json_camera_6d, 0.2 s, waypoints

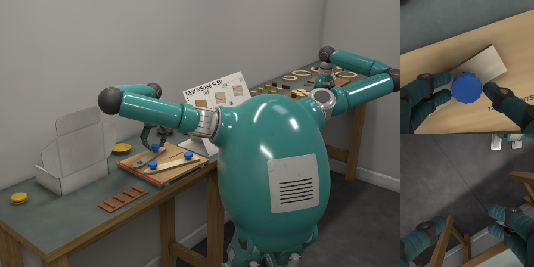R 546 -124 2031, 0 92 40, -96 11 -25, 49, tips 0 -34 146, 12 32 147, -12 32 147. L -189 48 1899, 1 92 40, 90 -18 40, 37, tips 0 28 146, 12 -27 147, -12 -26 146. Base. Camera 865, 0 -92 -40
{"right": {"position": [0.546, -0.124, 2.031], "rotation": [0.276, 0.382, -0.882, -0.961, 0.112, -0.252], "gripper": 0.049, "thumb": [0.000, -0.034, 0.146], "index": [0.012, 0.032, 0.147], "middle": [-0.012, 0.032, 0.147]}, "left": {"position": [-0.189, 0.048, 1.899], "rotation": [-0.439, -0.353, 0.827, 0.899, -0.179, 0.401], "gripper": 0.037, "thumb": [0.000, 0.028, 0.146], "index": [0.012, -0.027, 0.147], "middle": [-0.012, -0.026, 0.146]}, "base": [0.000, 0.000, 0.000]}

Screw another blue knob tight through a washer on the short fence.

{"right": {"position": [0.546, -0.124, 2.031], "rotation": [0.276, 0.382, -0.882, -0.961, 0.112, -0.252], "gripper": 0.049, "thumb": [0.000, -0.033, 0.146], "index": [0.012, 0.033, 0.147], "middle": [-0.012, 0.033, 0.147]}, "left": {"position": [-0.189, 0.048, 1.899], "rotation": [-0.829, -0.217, 0.515, 0.559, -0.328, 0.762], "gripper": 0.037, "thumb": [0.000, 0.027, 0.145], "index": [0.012, -0.027, 0.147], "middle": [-0.012, -0.026, 0.146]}, "base": [0.000, 0.000, 0.000]}
